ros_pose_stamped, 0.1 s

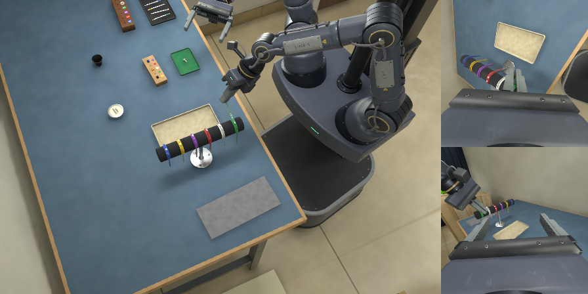R 353 -352 232, 84 54 -7, 54 -84 4, 110. L 428 -136 182, 51 -14 -85, -86 -3 -51, 4. Camera 943 488 1402, -29 -36 -89, -80 60 2
right_pose: {position: {x: 0.3525, y: -0.3516, z: 0.2324}, orientation: {x: -0.698, y: -0.219, z: -0.658, w: 0.177}}
right_gripper: {position: 0.1100}
left_pose: {position: {x: 0.4282, y: -0.1364, z: 0.1819}, orientation: {x: -0.676, y: 0.684, z: -0.236, w: 0.139}}
left_gripper: {position: 0.0038}

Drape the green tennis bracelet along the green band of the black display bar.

right_pose: {position: {x: 0.3525, y: -0.3513, z: 0.2326}, orientation: {x: -0.698, y: -0.220, z: -0.658, w: 0.177}}
left_pose: {position: {x: 0.4289, y: -0.1351, z: 0.1461}, orientation: {x: -0.676, y: 0.684, z: -0.238, w: 0.138}}
left_gripper: {position: 0.0062}
